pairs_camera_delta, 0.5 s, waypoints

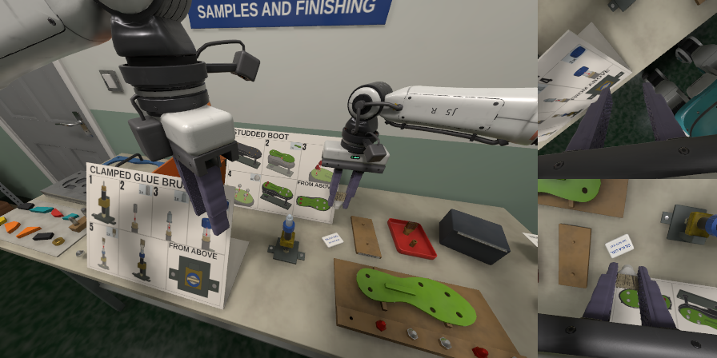R 189 62 489, 0 80 59, -97 -14 19, 27. L -92 57 281, 1 80 60, 71 42 -56, 44. Base. Camera 511, 0 -80 -60

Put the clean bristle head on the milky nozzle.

R: position x=-117 y=-19 z=-68 rotation rx=+0.0 ry=+0.4 rz=+0.3 grip=-27 | L: position x=-32 y=-3 z=-35 rotation rx=-0.5 ry=-0.2 rz=+0.4 | base forward=+0 left=+0 turn_left=+0.0
